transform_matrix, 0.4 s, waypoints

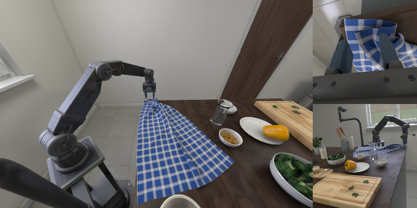R 558 78 56, 0 0 -100, 67 -74 0, 48. Camera 83 -440 492, 59 55 -59, 69 -73 0
matrix: 0.741 0.671 0.000 0.558 0.671 -0.741 -0.003 0.078 -0.002 0.002 -1.000 0.056; gripper: 0.048

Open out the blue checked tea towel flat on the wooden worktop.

matrix: 0.550 0.835 0.000 0.571 0.835 -0.550 -0.004 0.047 -0.003 0.002 -1.000 0.088; gripper: 0.056
